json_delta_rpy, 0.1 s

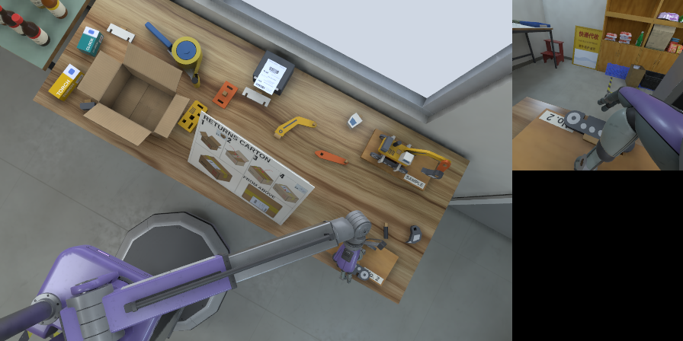R 445 -651 48, -7 -48 -88, -99 12 1, 93, tips 15 -9 122, 23 103 119, 6 99 123, -8 31 78, -18 32 70. Base. Camera 467 -245 1416, 10 4 -99, 43 -90 1

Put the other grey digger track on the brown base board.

{}
